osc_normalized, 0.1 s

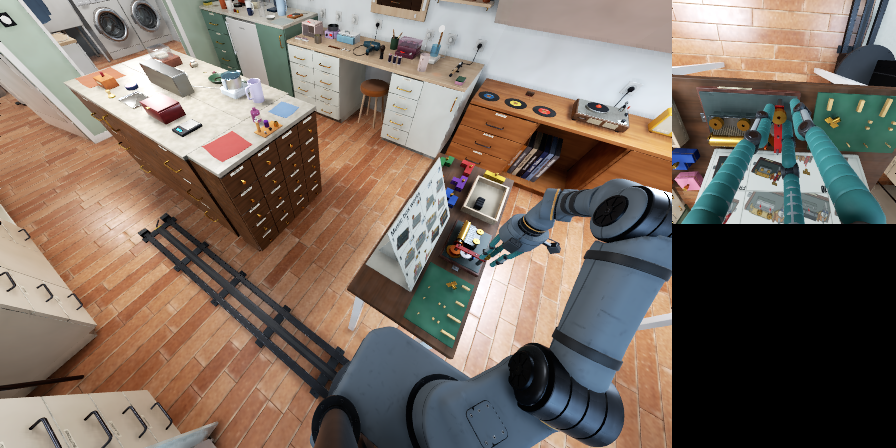R 600 -38 97, 0 0 -100, -70 -72 0, 30. Base. Camera -1 210 821, 47 32 -82, 57 -82 0

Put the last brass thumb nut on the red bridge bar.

[-0.005, 0.000, -0.016, 0.000, 0.000, 0.000, 0.59, 0.000, 0.000, 0.000]
